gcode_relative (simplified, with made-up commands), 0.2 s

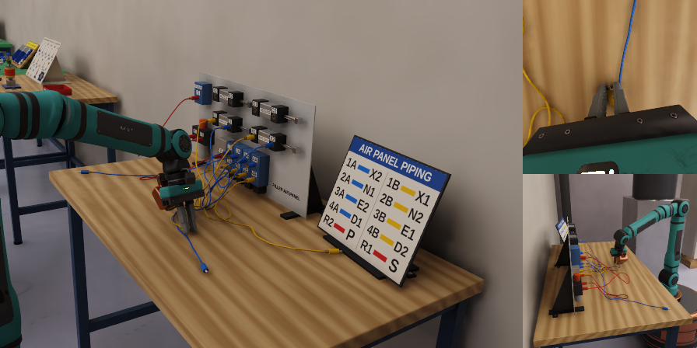R 529 188 18, 12 -34 -93, -94 -35 0, 13. Base. Camera 193 -1059 617, 38 87 -32, 92 -38 5

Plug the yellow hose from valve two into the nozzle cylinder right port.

G91 G1 X-1.4 Y-4.4 Z9.8 A0.0 B0.0 C0.0 S0.0
